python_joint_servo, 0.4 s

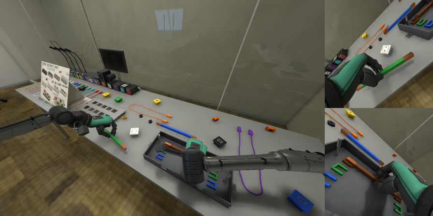R joints 82 37 -101 129 24 -101 112, 424 -79 821, 14 -4 -99, 94 -32 14, 3, tips 16 40 122, 24 58 125, 6 57 124, -10 43 56, -22 42 51. L joints 56 84 -60 114 85 -43 -6, 479 304 851, 0 -1 -100, -83 55 0, 3, tips 15 -38 123, 23 -56 125, 6 -56 124, -10 -43 56, -22 -42 51. Torso joints 217. Base. Head 5 29. Camera 160 9 1280, 79 8 -61, 9 -100 -1
right.servo_j([1.426, 0.654, -1.759, 2.246, 0.420, -1.756, 1.957])
right.gripper.move(0.003)
right.move_thumb(0.016, 0.040, 0.122)
right.move_index(0.024, 0.058, 0.125)
right.move_middle(0.006, 0.057, 0.124)
right.move_ring(-0.010, 0.043, 0.056)
right.move_little(-0.022, 0.042, 0.051)
left.servo_j([0.983, 1.469, -1.051, 1.989, 1.484, -0.750, -0.101])
left.gripper.move(0.003)
left.move_thumb(0.015, -0.038, 0.123)
left.move_index(0.023, -0.056, 0.125)
left.move_middle(0.006, -0.056, 0.124)
left.move_ring(-0.010, -0.043, 0.056)
left.move_little(-0.022, -0.042, 0.051)
torso.move(0.217)
base.move(0.000, 0.000, 0.000)
head.move(0.095, 0.500)

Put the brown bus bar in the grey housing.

right.servo_j([1.421, 0.653, -1.763, 2.241, 0.414, -1.752, 1.958])
right.gripper.move(0.000)
right.move_thumb(0.024, 0.087, 0.086)
right.move_index(0.018, 0.029, 0.108)
right.move_middle(0.004, 0.029, 0.106)
right.move_ring(-0.010, 0.042, 0.057)
left.servo_j([0.983, 1.470, -1.051, 1.990, 1.485, -0.751, -0.100])
left.gripper.move(0.000)
left.move_thumb(0.024, -0.088, 0.087)
left.move_index(0.016, -0.024, 0.105)
left.move_middle(0.005, -0.027, 0.104)
left.move_ring(-0.010, -0.042, 0.056)
left.move_little(-0.021, -0.042, 0.051)
